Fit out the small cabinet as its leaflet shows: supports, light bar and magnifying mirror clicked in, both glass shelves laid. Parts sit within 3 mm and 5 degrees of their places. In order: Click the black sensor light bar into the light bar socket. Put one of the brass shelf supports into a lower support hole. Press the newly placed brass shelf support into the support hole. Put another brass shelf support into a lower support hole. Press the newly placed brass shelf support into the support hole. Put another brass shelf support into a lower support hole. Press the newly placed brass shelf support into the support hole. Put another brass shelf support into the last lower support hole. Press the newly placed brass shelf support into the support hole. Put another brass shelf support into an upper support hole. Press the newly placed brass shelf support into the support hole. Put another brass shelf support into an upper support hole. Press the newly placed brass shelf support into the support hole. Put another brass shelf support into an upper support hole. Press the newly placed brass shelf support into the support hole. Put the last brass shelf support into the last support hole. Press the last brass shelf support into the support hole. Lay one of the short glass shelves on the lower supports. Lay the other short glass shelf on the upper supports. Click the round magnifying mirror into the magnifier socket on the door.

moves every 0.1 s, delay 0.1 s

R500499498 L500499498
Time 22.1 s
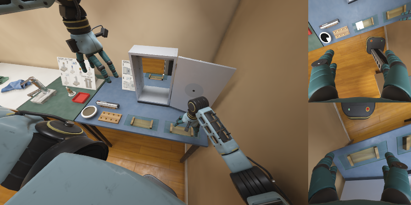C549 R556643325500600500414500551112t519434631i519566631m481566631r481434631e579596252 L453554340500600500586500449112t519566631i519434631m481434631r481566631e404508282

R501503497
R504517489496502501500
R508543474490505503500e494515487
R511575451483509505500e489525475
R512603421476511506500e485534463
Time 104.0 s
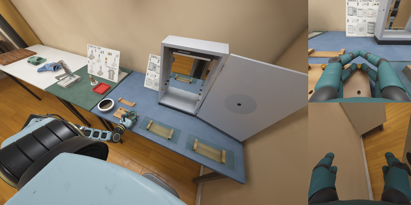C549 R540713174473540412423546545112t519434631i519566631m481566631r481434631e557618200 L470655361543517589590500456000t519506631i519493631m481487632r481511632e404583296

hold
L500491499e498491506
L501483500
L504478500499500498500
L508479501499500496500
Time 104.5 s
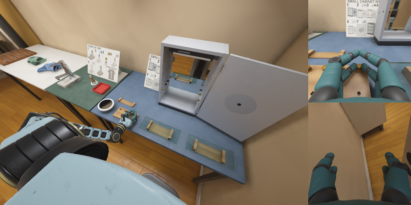C549 R540713174473540412423546544112t519434631i519566631m481566631r481434631e557618201 L470651361543517588590500456000t519506631i519493631m481487632r481511632e403580298

L514482502497500492500t500499499i500503498
L521485504496499488500
L530486506495499483500
L538485508493499480500t500498499i500503499
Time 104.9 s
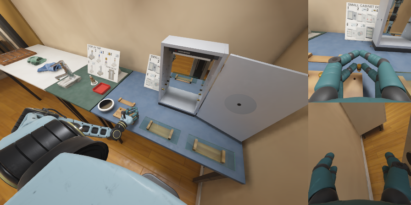C549 R540713174473540412423546545112t519434631i519566631m481566631r481434631e557618201 L475646362544516588590489457000t519506630i519493630m481487632r481511632e404579299

L546481511492499478500
L552477512491500477500
L557473513490500476500
L560470514490501476500
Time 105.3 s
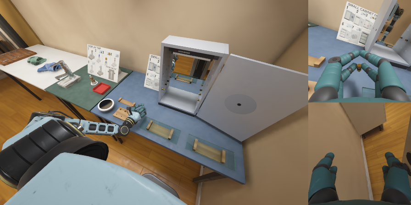C549 R540713174473540412423546545112t519434631i519566631m481566631r481434631e557618201 L490640366547513587584463460000t519506630i519493630m481487632r481511632e408586299

L562468515490501477500
L562467515490502478500
L563466515490502478500
L563465515490502478500e538522513
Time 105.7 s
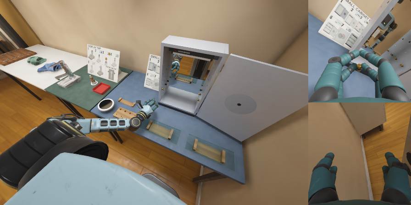C549 R540713174473540412423546544112t519434631i519566631m481566631r481434631e557618201 L511629371551511585570438466000t519506630i519493630m481487632r481511632e418595301

L563464515490502479500e543520515
L562464515490502479500e546517515
L562464514490502479500e550515514
L562464514490502479500e554512513
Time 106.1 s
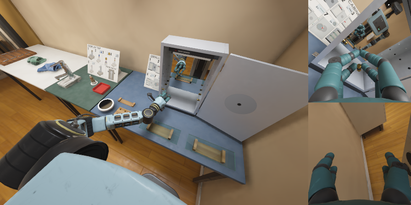C549 R539713174473540412423546545112t519434631i519566631m481566631r481434631e557618200 L532617376555508583552419474000t519506630i519493630m481487632r481511632e433601306

L562464514490502479500e557508513
L562464515490501479500e559504511
L561464515489501478500e561500510
L559465514489501478500
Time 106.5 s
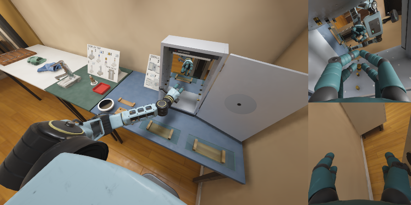C549 R539713174473540412423546545112t519434631i519566631m481566631r481434631e557618200 L553606382557504582530406484000t519506630i519493630m481487632r481511632e453603309

L552469512489501479500
L544473509490501481500
L535481504492500486500
L528488498495500490500
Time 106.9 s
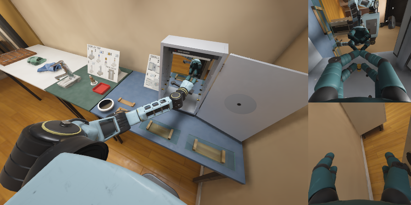C549 R539713174473540412423546544112t519434631i519566631m481566631r481434631e556618200 L570595386559501581507400496000t519506630i519493630m481487632r481511632e470601310

L518494497497500495500
hold
L503499498
hold
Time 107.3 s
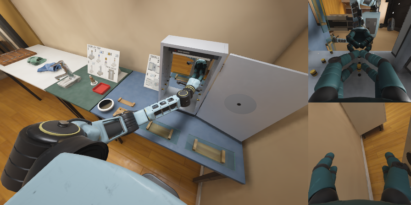C549 R539713174473540412423546545112t519434631i519566631m481566631r481434631e556618200 L576593385559500581500400500000t519506630i519493630m481487632r481511632e474601309

hold
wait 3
L498499499
hold
L498499499
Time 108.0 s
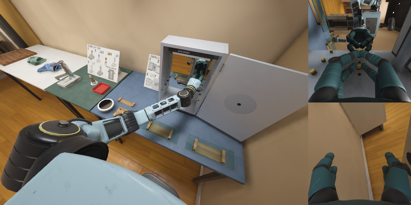C549 R539713174473540412423546545112t519434631i519566631m481566631r481434631e556618200 L576594385559500581500400500000t519506630i519493630m481487632r481511632e474601309

hold
hold
L503499498
L506498496
L508498495
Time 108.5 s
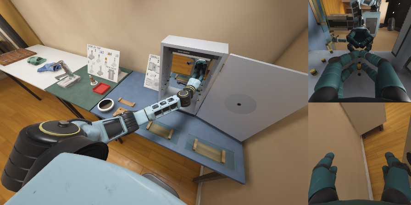C549 R539713174473540412423546545112t519434631i519566631m481566631r481434631e556618200 L577593385559500581500400500000t519506630i519493630m481487632r481511632e475601309

L508499495
L508499495
L506499496
L504499497
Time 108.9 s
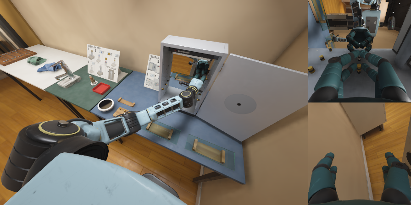C549 R539713174473540412423546545112t519434631i519566631m481566631r481434631e556618200 L580593383559500581500400500000t519506630i519493630m481487632r481511632e478600308

hold
hold
hold
hold
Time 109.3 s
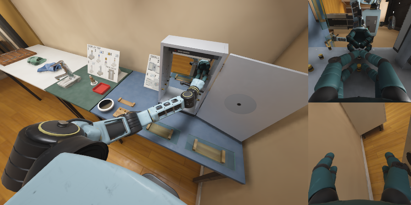C549 R539713174473540412423546545112t519434631i519566631m481566631r481434631e556618200 L581593383559500581500400500000t519506630i519493630m481487632r481511632e478600308

L501499498t500499500i500502499m500506498r500494498
L503499497t500505501i500496500m500501499r500500499
Lt500510501i500490501m500496499r500506499
L500499499t500512500i500488500m500494499r500508499
L493499502i500491500r500508499
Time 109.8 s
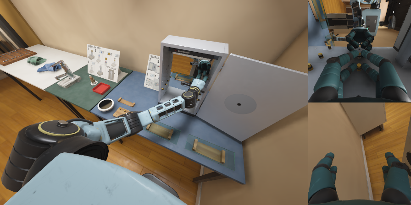C549 R539713174473540412423546545112t519434631i519566631m481566631r481434631e556618200 L581593382559500581500400500013t519515631i519486631m481484631r481515631e479600307

L486498505i500495500r500505500
L485492505r500502500e487499507
L490486503e491497508
L498486500e498496506
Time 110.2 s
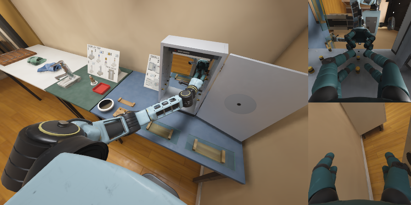C549 R539713174473540412423546545112t519434631i519566631m481566631r481434631e557618200 L578591384559500581500400500022t519519631i519481631m481481631r481519631e476600309

L505490497e505496502
L510494494e509497499
L512497493e511497498
L513498492
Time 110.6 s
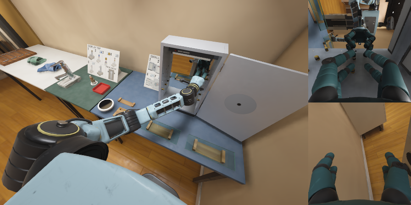C549 R539713174473540412423546545112t519434631i519566631m481566631r481434631e557618200 L580589383558500581501400500022t519519631i519481631m481480631r481519631e478599309

L515498490
L515498491
Lm500500501
Lm500500501
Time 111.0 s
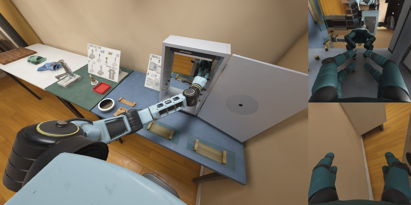C549 R541713174474540412423547544112t519434631i519566631m481566631r481434631e559618199 L582589382558501582501400500022t519519631i519481631m481481630r481519631e482598308

L513498491
hold
Lm500499502
L502499495500502499500
L483500502501502500500
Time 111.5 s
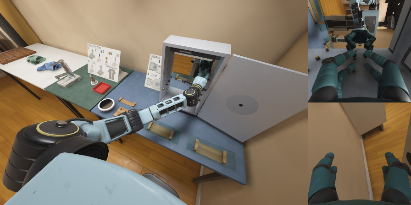C549 R541713173473540412423547544112t519434631i519566631m481566631r481434631e559618199 L582589382558501582502400500022t519519631i519481631m481482631r481519631e482598308

L466505505503501504500
L453512504506499510500m500498501e450508507
L447518500509499515500m500500499
L447522495511499519500
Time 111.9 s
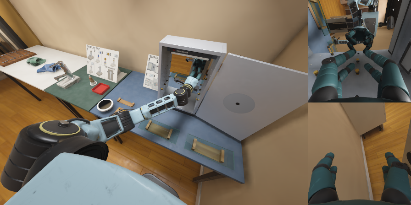C549 R539713174473540412423546545112t519434631i519566631m481566631r481434631e556618200 L567592384558502581512401494022t519519631i519481631m481481632r481519631e464601312

L448525492512499521500
L449526490512499522500
L448527489512499523500
L446527488512499523500
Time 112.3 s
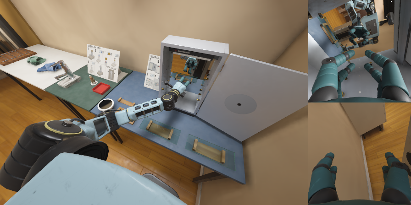C549 R539713174473540412423546545112t519434631i519566631m481566631r481434631e557618200 L550601382557504582535408481022t519519631i519481631m481481631r481519631e447601311

L444527489511499523500
L442528489511499523500e447483494
L440528488511500523500
L439528488511500523500
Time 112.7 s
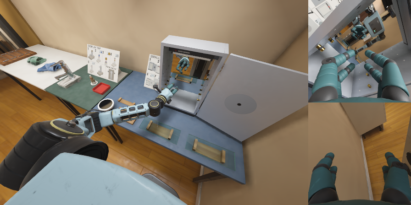C549 R539713174473540412423546545112t519434631i519566631m481566631r481434631e557618200 L531611379554508584558424470022t519519631i519481631m481481631r481519631e430597309

L437529488511500523500
L436529487510499523500
L435529487510499523500
L435529487510499523500
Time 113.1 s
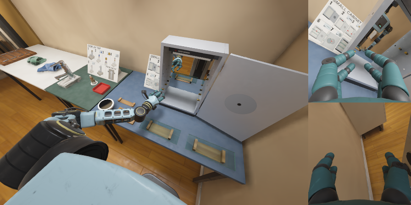C549 R540713174473540412423546545112t519434631i519566631m481566631r481434631e557618200 L510620375551512585575446462022t519519631i519481631m481481631r481519631e414587306

L435530487510499523500
L435531487510500523500
L435531487509500522500
L436532487509500521500
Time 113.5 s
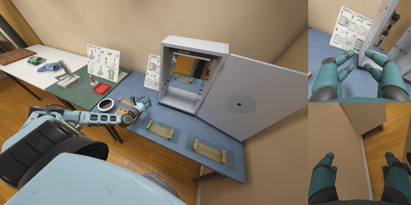C549 R540713174473540412423546545112t519434631i519566631m481566631r481434631e557618200 L488631371548515586586471457022t519519631i519481631m481481631r481519631e405577303

L437533487508499519500
L439536487507499517500
L445536488505499514500
L456534489504500511500
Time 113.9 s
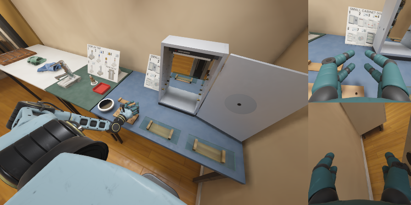C549 R540713174473540412423546545112t519434631i519566631m481566631r481434631e557618200 L468642368545516588589493456022t519519631i519481631m481481631r481519631e401572301

L469531492502500508500
L483529495
L492523497
L498515498500499501500
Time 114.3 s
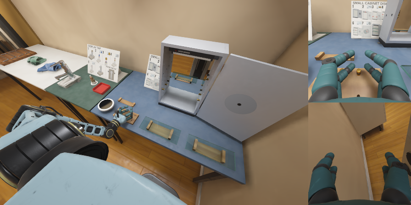C549 R540713174473540412423546545112t519434631i519566631m481566631r481434631e557618200 L460652366544517588590499456022t519519631i519481631m481481631r481519631e402577299

L499507499
L500502499
hold
hold
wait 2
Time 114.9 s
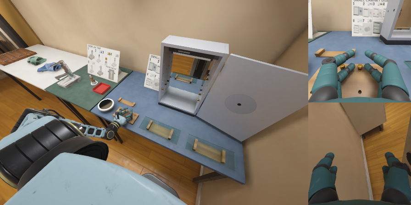C549 R540713174473540412423546545112t519434631i519566631m481566631r481434631e557618200 L459654366543518589590500456022t519519631i519481631m481481631r481519631e403579298

L502499499
hold
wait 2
Lt500496500i500504500m500505500r500496500
L501500499
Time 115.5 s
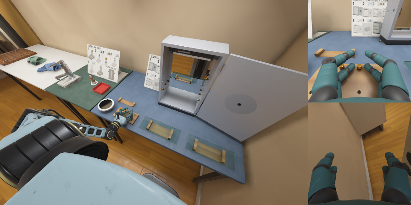C549 R540713174473540412423546545112t519434631i519566631m481566631r481434631e557618200 L460654366543518589590500456021t519519631i519482631m481482631r481519631e403579298

Li500504500m500505500r500496500
Lt500496500i500504500m500505500r500496500
L501499499t500496500i500504500m500505500r500496500
Li500504500m500505500r500496500
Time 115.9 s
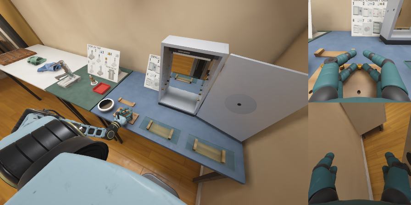C549 R540713174473540412423546545112t519434631i519566631m481566631r481434631e557618200 L460655366543518589590500456011t519513631i519487631m481487631r481514631e403579298

Lt500496500i500504500m500501500r500495500
Lt500496500i500504500m500500499r500501500
Lt500496500i500504500m500500499
Lt500496500i500504500
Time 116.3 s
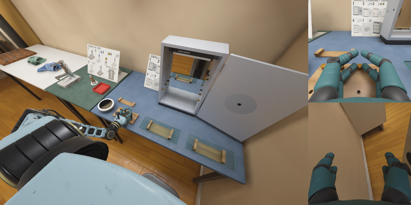C549 R540713174473540412423546545112t519434631i519566631m481566631r481434631e557618200 L460655366543518589590500456002t519509631i519491631m481487631r481514631e403579298

Lt500496501i500504501
Lt500501500i500501499m500502499r500498499
Lt500498498i500505497m500507497r500492497
Lt500494496i500511494m500512495r500487495
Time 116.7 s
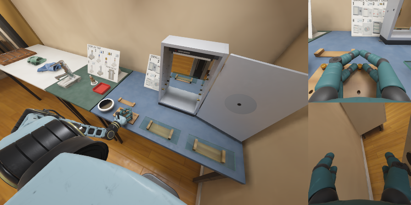C549 R540713174473540412423546545112t519434631i519566631m481566631r481434631e557618200 L460654366543518589590500456000t519508631i519493631m481488631r481514631e403579298

Lt500491495i500514492m500516493r500483493
Lt500497499i500505498m500506498r500493498
Lt500499500i500502499m500504499r500496499
Lt500501500i500501500
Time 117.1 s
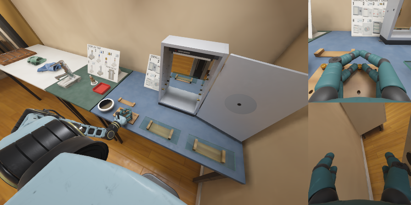C549 R540713174473540412423546545112t519434631i519566631m481566631r481434631e557618200 L460655366543518589590500456000t519507630i519494630m481488631r481513631e403579298

hold
L501495499t500499499
L501487499i500502499
L502481499500500499500t500494498i500508496m500510496r500490496
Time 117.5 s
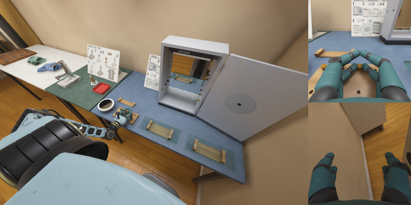C549 R540713174473540412423546544112t519434631i519566631m481566631r481434631e557618200 L460653366543518588590500456000t519508630i519494630m481488631r481513631e402578299

L505478500500500497500t500498500i500502499m500504499r500496499
L510479501498500495500i500502499r500496498
L515482501497499491500
L522485502495499487500m500504498
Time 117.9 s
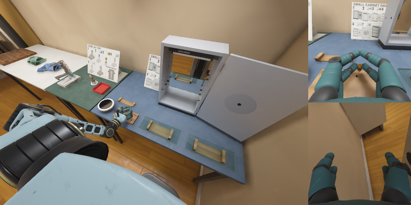C549 R540713174473540412423546544112t519434631i519566631m481566631r481434631e557618200 L463646366544517588590494457000t519507630i519494630m481488631r481513631e401573300

L529487502494498483500e504504504
L536486503492498480500
L540485503491499478500
L544482503491499478500
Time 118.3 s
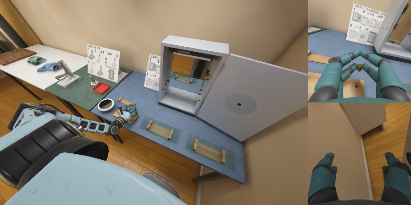C549 R540713174473540412423546544112t519434631i519566631m481566631r481434631e557618200 L473642367545516588587471460000t519507630i519494630m481488631r481513630e403575301

L547480503491500478500
L550478504491500478500
L552476504491500477500
L554474504490500477500
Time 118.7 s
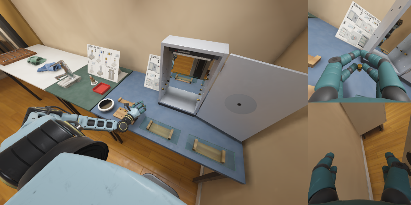C549 R540713174473540412423546545112t519434631i519566631m481566631r481434631e557618200 L490635369548513587577446466000t519507630i519494630m481488631r481513630e406581302

L556472503490501477500
L558471503490502478500
L559470503491502478500
L560469504491502478500e532526508
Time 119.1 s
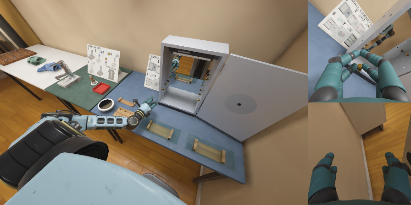C549 R540713174473540412423546544112t519434631i519566631m481566631r481434631e557618200 L509626370552511585559424473000t519507630i519494630m481488631r481513630e413590303

L561468504490501478500e537525509
L562467504490502478500e541524509
L562467503490502478500e545524509
L562467503491502478500e549522508
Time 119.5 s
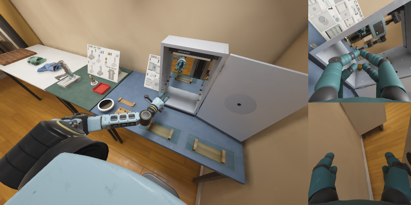C549 R539713174473540412423546545112t519434631i519566631m481566631r481434631e557618200 L529615371555507583537409482000t519507630i519494630m481488631r481513630e427598305

L562466503491502479500e552518508
L562465503491501480500e555514508
L561464503491501482500
L557465502492501484500
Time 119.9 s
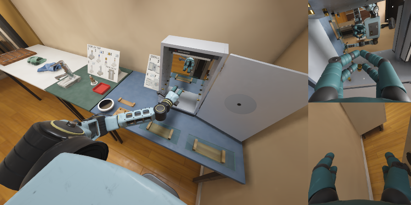C549 R539713174473540412423546545112t519434631i519566631m481566631r481434631e557618200 L550604373557502582514401493000t519507630i519494630m481488631r481513630e445604308

L551468500494501487500
L543475497495501490500
L535482495497501494500
L525490495
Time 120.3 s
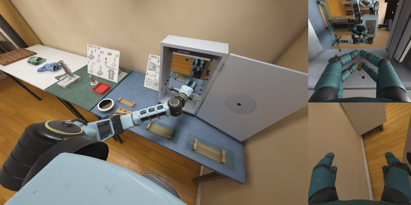C549 R539713174473540412423546545112t519434631i519566631m481566631r481434631e556618200 L566595372558500581501400499000t519507630i519494630m481488631r481513630e460604308

L514494496
L506497497500500499500
hold
hold
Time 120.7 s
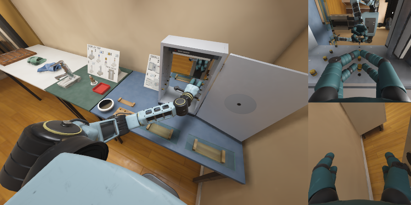C549 R539713174473540412423546545112t519434631i519566631m481566631r481434631e556618200 L570593371559500581500400500000t519507630i519494630m481488631r481513630e464604308

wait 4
L498500499
hold
hold
hold
L503499498
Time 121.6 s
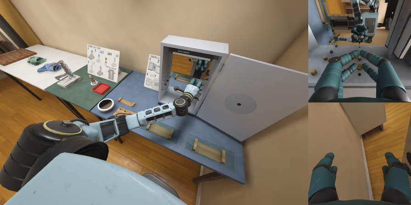C549 R539713174473540412423546545112t519434631i519566631m481566631r481434631e557618200 L570594371559500581500400500000t519507630i519494630m481488631r481513630e464604308

L507499496
L509499494
L509499494
L508499495e507497501
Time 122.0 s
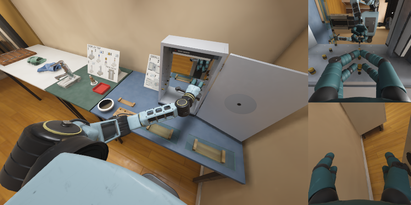C549 R539713174473540412423546545112t519434631i519566631m481566631r481434631e556618200 L572593370559500581500400500000t519507630i519494630m481488631r481513630e466604307

L506499496
L504499497
hold
hold
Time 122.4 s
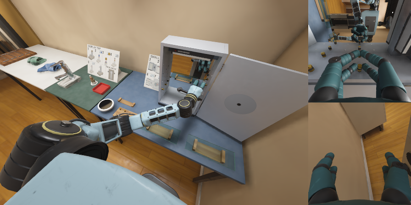C549 R539713174473540412423546544112t519434631i519566631m481566631r481434631e556618201 L574594369558500581500400500000t519507630i519494630m481488631r481513630e468604308

hold
L501499498r500496499
L503499497t500502500i500499500m500502499r500498499
Lt500507500i500492501m500497500r500503500
